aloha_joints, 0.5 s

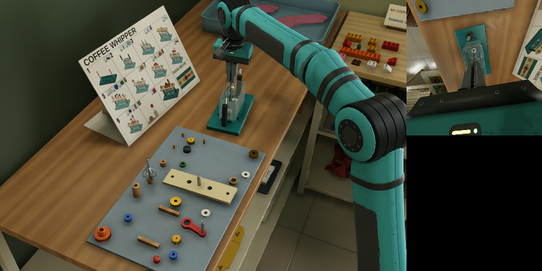R joints 57 18 77 0 84 46, 483 -660 166, 0 -2 -100, 98 -22 0, 4. Camera 458 527 980, 7 -74 -67, -100 -10 1
[0.999, 0.313, 1.337, -0.008, 1.473, 0.796, 0.04]

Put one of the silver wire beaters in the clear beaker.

[0.999, 0.314, 1.395, -0.009, 1.412, 0.796, 0.00]
